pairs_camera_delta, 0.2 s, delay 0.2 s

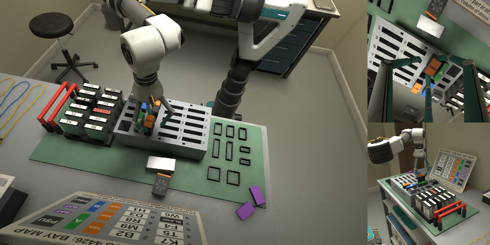R -107 -1 662, -5 55 83, -98 -17 6, 53, tips 0 -32 199, 30 15 199, -30 15 199. Base. Camera 1538, 10 -55 -83

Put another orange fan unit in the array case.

position x=-1 y=+8 z=+12 grip=-15 thumb thumb_x=+0 thumb_y=+0 thumb_z=+0 index index_x=-5 index_y=-1 index_z=-1 middle middle_x=+5 middle_y=+0 middle_z=-1 | base forward=+0 left=+0 turn_left=+0.0
